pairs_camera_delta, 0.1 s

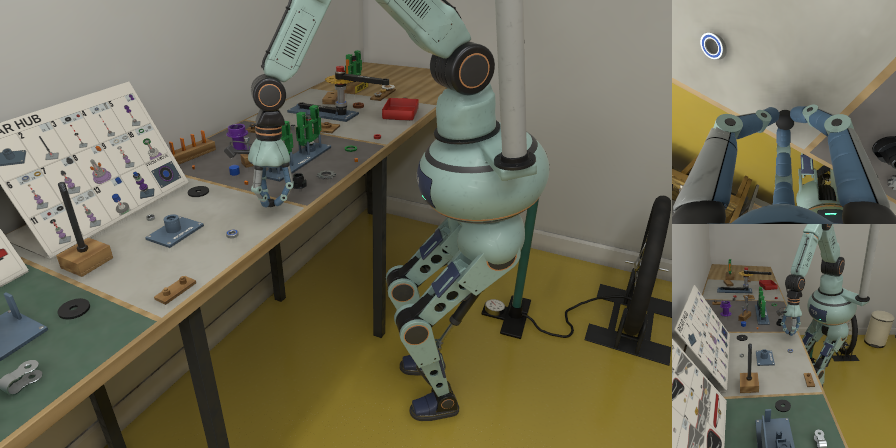R -158 -58 1282, -4 92 39, 51 -32 80, 17, tips 0 -15 146, 15 9 147, -16 9 147. Base. Camera 1428, -4 -86 -50

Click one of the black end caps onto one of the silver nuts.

position x=-2 y=-44 z=-23 rotation rx=+0.0 ry=+0.1 rz=-0.1 grip=-15 thumb thumb_x=+0 thumb_y=+6 thumb_z=-3 index index_x=-8 index_y=-4 index_z=-3 middle middle_x=+8 middle_y=-6 middle_z=-4 | base forward=+0 left=+0 turn_left=+0.0
